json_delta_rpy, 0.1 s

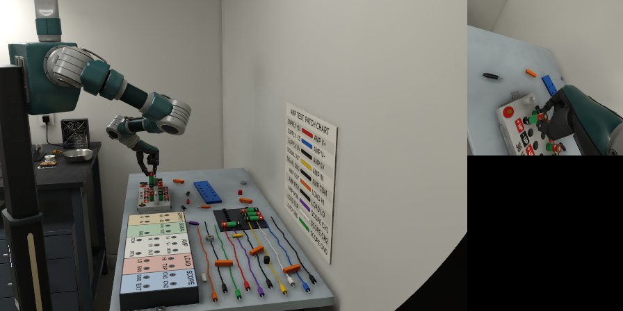R 396 16 98, 4 -22 -98, 100 2 3, 6, tips 15 32 124, 16 60 126, 7 45 64, -11 42 57, -22 41 52. Base. Camera -447 -1554 627, 61 75 -26, 78 -63 -1

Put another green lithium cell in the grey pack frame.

{"arm": {"position": {"x": -0.6, "y": 0.1, "z": -1.8}, "rotation": {"roll": 0.2, "pitch": -1.1, "yaw": 0.0}, "grip": 0.00}}
